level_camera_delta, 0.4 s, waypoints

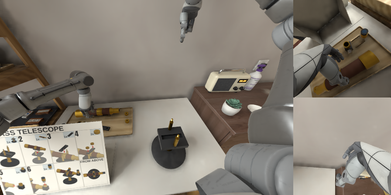R 176 81 567, 0 100 0, 32 0 95, 39, tips 13 13 128, 16 89 129, 7 47 80, -11 44 72. L -379 484 463, -5 91 41, -10 -41 91, 65, tips 12 -10 134, 25 -92 136, 6 -92 136, -11 -44 71. Base. Head -21 39. Camera 584, 0 63 78, 100 0 0

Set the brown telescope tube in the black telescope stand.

R500500500t500500500i500499500m500500500r500500500 L497526510500500499491t500499500i500501500m500501500r500500500 B500500500 E500500
